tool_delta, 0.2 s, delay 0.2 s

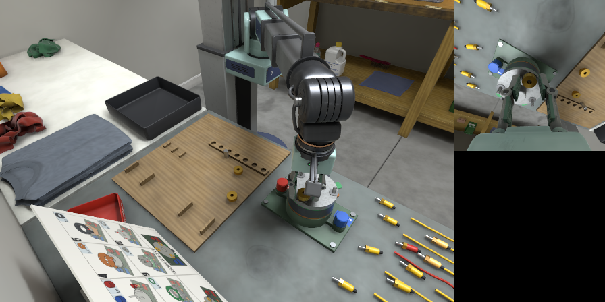R 138 459 358, 0 100 0, -98 0 20, 35. Camera 581, -4 68 74, 100 6 0

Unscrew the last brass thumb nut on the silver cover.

R500500496500500546500
